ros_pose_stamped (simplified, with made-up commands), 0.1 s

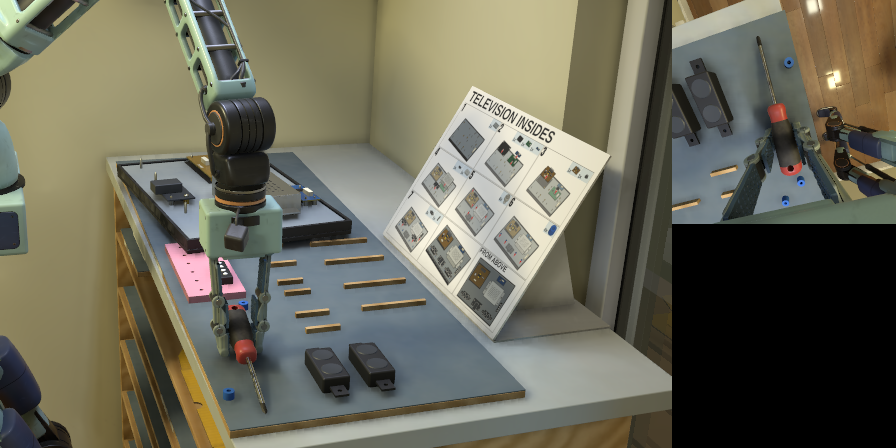R 346 -380 40, 0 -2 -100, -100 3 0, 30. Base. Camera 57 -1533 644, 32 88 -35, 95 -32 4
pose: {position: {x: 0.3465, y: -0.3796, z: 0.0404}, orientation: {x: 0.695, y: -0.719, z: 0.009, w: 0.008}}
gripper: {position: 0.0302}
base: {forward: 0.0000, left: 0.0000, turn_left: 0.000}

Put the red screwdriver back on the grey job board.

pose: {position: {x: 0.3456, y: -0.3793, z: 0.0369}, orientation: {x: 0.698, y: -0.716, z: 0.002, w: -0.002}}
gripper: {position: 0.0163}
base: {forward: 0.0000, left: 0.0001, turn_left: 0.000}
